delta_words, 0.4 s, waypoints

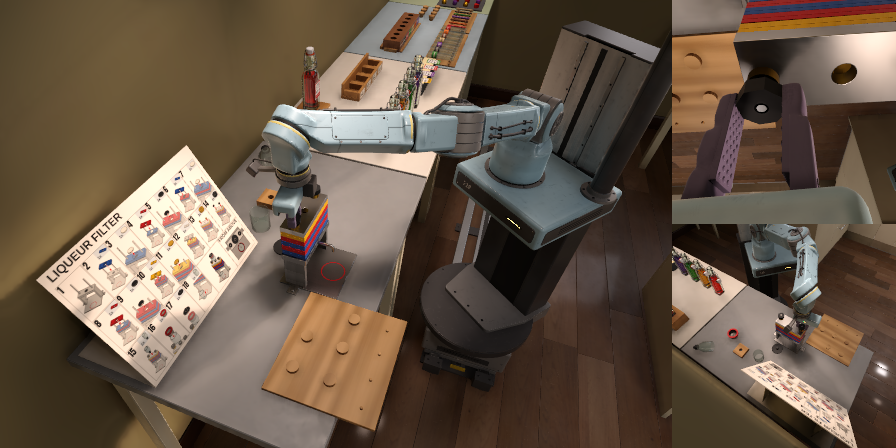R -75 628 693, 0 100 1, 21 -1 98, 27. Base. Camera 1689, 1 69 72, 100 -1 0

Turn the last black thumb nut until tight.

R left 1 tipaway 1 open 15 B500500500
